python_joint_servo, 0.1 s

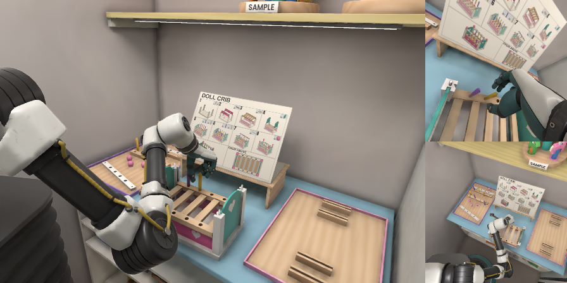R joints 3 37 117 10 -91 53, 430 -422 147, 1 2 -100, 75 -66 0, 36, tips 15 21 125, 24 72 125, 6 72 125, -10 40 66, -21 39 59. Torso joints 351. Base. Camera -318 -541 601, 91 10 -40, 12 -99 3
arm.servo_j([0.055, 0.637, 2.046, 0.172, -1.581, 0.920])
arm.gripper.move(0.036)
arm.move_thumb(0.015, 0.021, 0.125)
arm.move_index(0.024, 0.072, 0.125)
arm.move_middle(0.006, 0.072, 0.125)
arm.move_ring(-0.010, 0.040, 0.066)
arm.move_little(-0.021, 0.039, 0.059)
torso.move(0.351)
base.move(0.000, 0.000, 0.000)

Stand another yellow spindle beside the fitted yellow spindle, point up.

arm.move_thumb(0.015, 0.020, 0.124)
arm.move_index(0.024, 0.072, 0.126)
